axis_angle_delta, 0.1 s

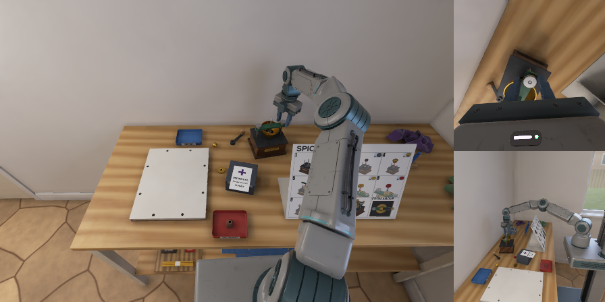R 734 -144 158, 0 0 -100, -78 -63 0, 37. Base. Head -3 49. Camera 2 147 801, 66 -3 -75, -5 -100 0

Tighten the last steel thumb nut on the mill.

position: 0.0 -0.1 0.0; rotation: 0.17 0.00 -0.98 0.2
base: 0.0 0.0 0.0
